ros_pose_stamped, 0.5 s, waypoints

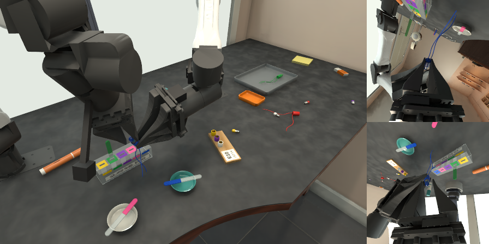R 283 -53 146, -26 44 -86, -48 -83 -28, 23. L 276 -31 120, 0 -98 -20, 97 5 -24, 13. Camera 623 -146 447, -66 43 -61, 54 84 0
right_pose: {position: {x: 0.2833, y: -0.0525, z: 0.1459}, orientation: {x: -0.939, y: 0.220, z: 0.181, w: 0.194}}
right_gripper: {position: 0.0227}
left_pose: {position: {x: 0.2759, y: -0.0306, z: 0.1204}, orientation: {x: 0.473, y: 0.612, z: -0.500, w: 0.389}}
left_gripper: {position: 0.0129}

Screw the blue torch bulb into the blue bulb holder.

right_pose: {position: {x: 0.2836, y: -0.0512, z: 0.1461}, orientation: {x: -0.941, y: 0.207, z: 0.181, w: 0.199}}
right_gripper: {position: 0.0042}
left_pose: {position: {x: 0.2757, y: -0.0301, z: 0.1204}, orientation: {x: 0.471, y: 0.616, z: -0.498, w: 0.388}}
left_gripper: {position: 0.0030}
